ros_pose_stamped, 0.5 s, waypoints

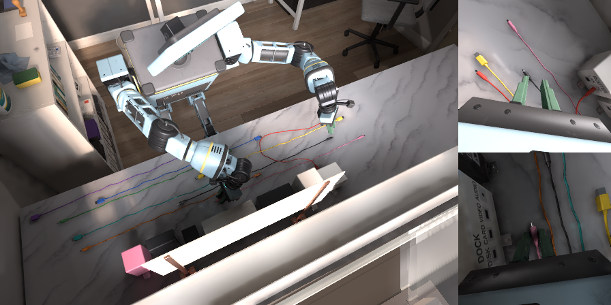R 616 -40 15, 0 -43 -90, -100 0 0, 20. L 555 529 100, 33 26 -91, 64 -77 1, 25. Base. Camera 982 -166 1069, -45 21 -87, 42 91 0
right_pose: {position: {x: 0.6160, y: -0.0404, z: 0.0151}, orientation: {x: 0.689, y: -0.690, z: 0.157, w: 0.156}}
right_gripper: {position: 0.0197}
left_pose: {position: {x: 0.5547, y: 0.5292, z: 0.1004}, orientation: {x: -0.919, y: -0.331, z: -0.204, w: 0.070}}
left_gripper: {position: 0.0255}
base: {forward: 0.0000, left: 0.0000, turn_left: 0.000}

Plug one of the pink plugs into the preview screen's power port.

right_pose: {position: {x: 0.6157, y: -0.0407, z: 0.0132}, orientation: {x: 0.689, y: -0.690, z: 0.156, w: 0.156}}
right_gripper: {position: 0.0000}
left_pose: {position: {x: 0.5549, y: 0.5283, z: 0.1002}, orientation: {x: -0.919, y: -0.331, z: -0.204, w: 0.070}}
base: {forward: 0.0001, left: -0.0002, turn_left: 0.000}
